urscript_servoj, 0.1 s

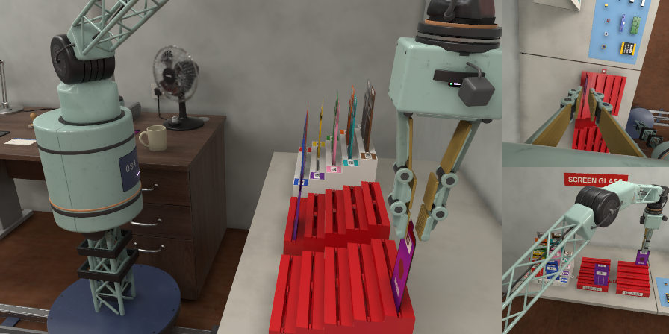R joints 35 59 45 -1 78 54, 869 -605 233, -5 0 -100, -100 -1 5, 18. Torso joints 163. Base. Camera 731 -1137 535, -16 90 -40, 99 17 0
servoj([0.6168, 1.0280, 0.7814, -0.0261, 1.3695, 0.9509])
rq_move(229)
set_torso([0.163])
set_base([0.000, 0.000, 0.0000])

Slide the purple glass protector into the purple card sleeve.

servoj([0.6160, 1.0305, 0.7781, -0.0261, 1.3705, 0.9516])
rq_move(255)
set_base([0.000, 0.000, 0.0003])
